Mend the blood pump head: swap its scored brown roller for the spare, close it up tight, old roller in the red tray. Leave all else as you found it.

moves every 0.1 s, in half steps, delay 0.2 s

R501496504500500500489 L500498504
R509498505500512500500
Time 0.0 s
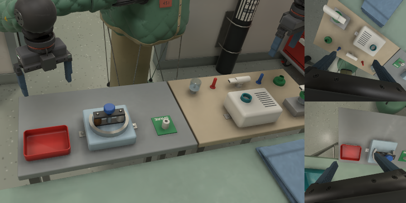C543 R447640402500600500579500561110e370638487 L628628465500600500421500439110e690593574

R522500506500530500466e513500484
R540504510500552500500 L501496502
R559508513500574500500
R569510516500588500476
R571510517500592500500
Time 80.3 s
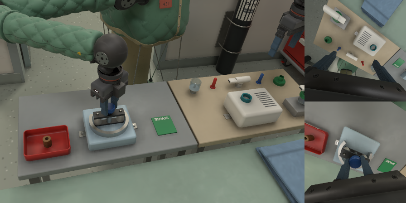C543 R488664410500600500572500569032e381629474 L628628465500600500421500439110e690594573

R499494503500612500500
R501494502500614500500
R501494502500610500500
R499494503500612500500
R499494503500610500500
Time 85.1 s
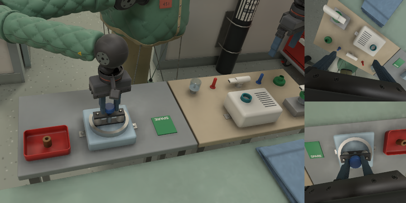C543 R488664409500600500409500460032e381629473 L628628465500600500421500439110e690594573

R500496504500612500500
R500496504500612500500
R500496504500610500500
R500496504500612500500
R501496504500612500500
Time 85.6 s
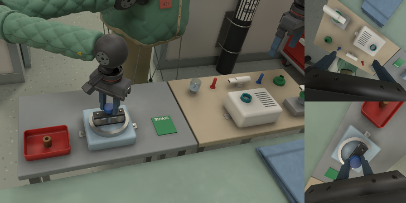C543 R488664409500600500418500557032e381629474 L628628465500600500421500439110e690594574

R501496504500612500500e504488494
R501496504499612498500
R500496504500616500500
R501496502500612500500
R501496502500610500500
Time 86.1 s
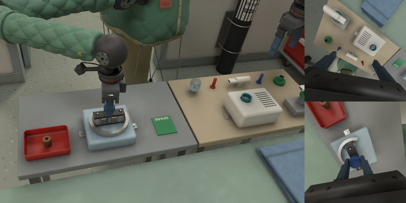C543 R488664410500600500498500600032e381629473 L628628465500600500421500439110e690594573

R501496502500612500500
R501496502500612500500
R501496502500610500500
R501496502500614500500
R501496502498614501500
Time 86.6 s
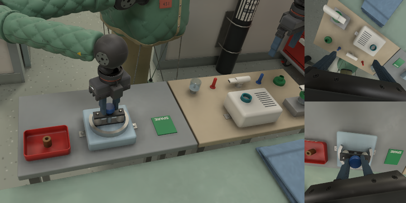C543 R488665410500600500585500552032e381629473 L628628465500600500421500439110e690594573

R499494503498612501500
R499494503500614500500
R499494503500612500500
R499494503500610500500
R499494503500614500500
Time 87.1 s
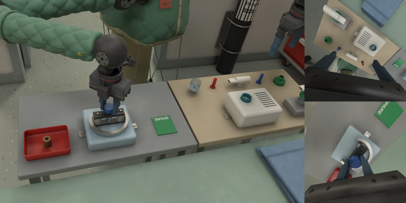C543 R488665410500600500583500444032e381629474 L628628465500600500421500439110e690594573

R499494503500610500500e505480496
R499494503500592500500
R499494503501570502511
R499496503501540502500
R499496503500508500500
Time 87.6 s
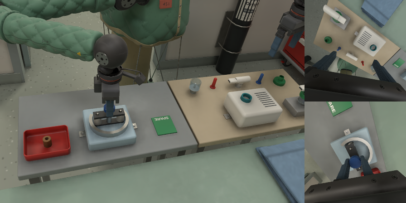C543 R488665410500600500502500400032e381629474 L628628465500600500421500439110e690594574

R500498504500458500500
R500498504500416500500e508486493
R500498504500398500500
R500498504500394500500
R499494503500394500500
